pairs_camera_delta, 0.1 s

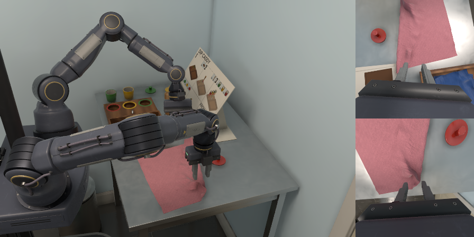R 82 196 1187, -2 84 55, 95 -16 27, 36. L 2 42 1382, 3 98 18, -100 5 -8, 36. Base. Camera 900, 2 -83 -56

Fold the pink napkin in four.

R: position x=-12 y=-6 z=-14 rotation rx=+0.7 ry=-0.1 rz=+0.4 | L: position x=-15 y=-7 z=-12 rotation rx=+3.3 ry=+14.6 rz=+8.2 | base forward=+0 left=+0 turn_left=+0.0
